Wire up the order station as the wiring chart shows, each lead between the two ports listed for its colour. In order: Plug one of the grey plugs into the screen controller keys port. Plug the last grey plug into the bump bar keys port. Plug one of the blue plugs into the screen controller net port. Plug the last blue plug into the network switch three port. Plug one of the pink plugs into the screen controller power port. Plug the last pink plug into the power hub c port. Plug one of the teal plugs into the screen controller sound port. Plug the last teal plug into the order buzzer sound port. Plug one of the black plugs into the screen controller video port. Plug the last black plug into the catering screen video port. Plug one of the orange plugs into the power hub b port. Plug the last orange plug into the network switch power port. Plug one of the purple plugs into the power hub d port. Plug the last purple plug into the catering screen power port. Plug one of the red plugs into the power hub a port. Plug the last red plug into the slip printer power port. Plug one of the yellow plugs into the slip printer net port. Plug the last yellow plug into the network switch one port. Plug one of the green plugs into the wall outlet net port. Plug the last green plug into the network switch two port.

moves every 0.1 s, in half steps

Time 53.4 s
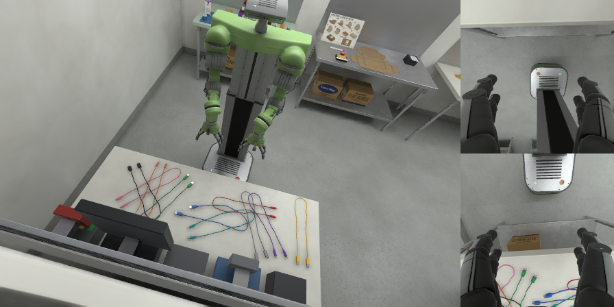C554 R507746451500600500596500472126t518426647i518574647m482574647r482426647e507712522 L571746435500600500404500528126t518574647i518426647m482426647r482574647e603711500

hold
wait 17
L500500500500498500500t500499500i500501500m500501500r500499500
Rt500506500i500494500m500494500r500506500 L500500496500488500500t500494500i500506500m500506500r500494500
R496500498t500512500i500489500m500489500r500511500 L499500492500474500500t500488500i500512500m500512500r500488500
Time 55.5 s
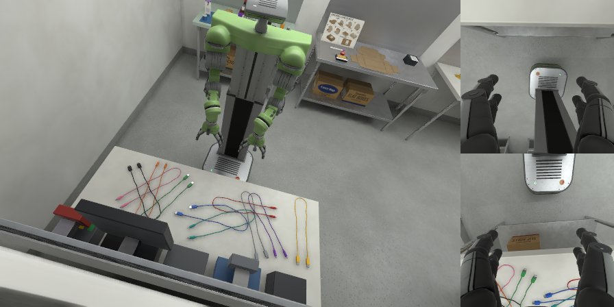C554 R507746451500600500596500472124t518430647i518570647m482570647r482430647e507712522 L571746435500600500402500522124t518570647i518430647m482430647r482570647e602711499

R495500493t500511500i500489500m500489500r500511500 L498502484502450498500t500489500i500512500m500512500r500488500
R491502491498500500500t500509499i500489499m500489499r500511499 L494504477502428498500t500491500i500511500m500511500r500489500
R487504487496500502500t500506500i500489500m500489500r500511500 L495504471502416500500t500494500i500511500m500511500r500489500
R484502484t500505500i500489500m500489500r500511500 L495502471504412500500t500495500i500511500m500511500r500489500
